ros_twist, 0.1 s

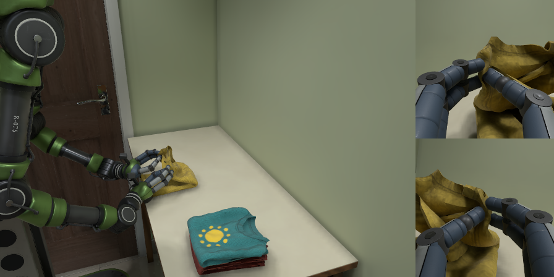R 403 -62 87, 89 24 39, 15 -96 24, 1, tips 0 -8 143, 12 9 146, -12 10 146. L 403 56 88, 89 -24 40, -15 -96 -24, 0, tips 0 7 143, 12 -9 146, -12 -8 145. Base. Camera 159 -1063 649, 34 85 -40, 92 -38 -2

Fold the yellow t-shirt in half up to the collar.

right_twist: {linear: {x: -0.010, y: -0.002, z: -0.001}, angular: {x: 0.03, y: -0.05, z: 0.04}}
right_gripper: {position: 0.000}
right_thumb: {thumb_x: 0.000, thumb_y: -0.012, thumb_z: 0.005}
right_index: {index_x: 0.000, index_y: 0.000, index_z: 0.000}
right_middle: {middle_x: 0.000, middle_y: 0.012, middle_z: 0.002}
left_twist: {linear: {x: -0.014, y: -0.001, z: -0.011}, angular: {x: 0.00, y: 0.00, z: 0.00}}
left_gripper: {position: 0.000}
left_thumb: {thumb_x: 0.000, thumb_y: 0.023, thumb_z: 0.012}
left_index: {index_x: 0.000, index_y: -0.013, index_z: 0.007}
left_middle: {middle_x: 0.000, middle_y: -0.021, middle_z: 0.007}
cmd_vel: {linear: {x: 0.000, y: 0.000}, angular: {z: 0.00}}
